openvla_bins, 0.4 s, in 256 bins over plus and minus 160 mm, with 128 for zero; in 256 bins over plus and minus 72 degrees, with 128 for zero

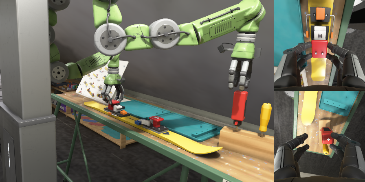R 364 -21 856, -6 98 20, 55 -13 82, 61, tips 18 -38 146, 18 39 146, -18 39 146, -18 -39 146. L -128 53 1288, -3 98 21, -75 11 -65, 37, tips 18 26 145, 18 -27 145, -18 -27 146, -18 26 146. Base. Camera 1249, 4 -98 -20

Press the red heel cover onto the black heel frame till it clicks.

128 128 128 128 128 128 124 128 128 128 128 128 128 128 128 128 128 128 128 128 127 128 128 128 128 79 128 156 140 128 90 149 128 89 149 128 166 148 128 128 128
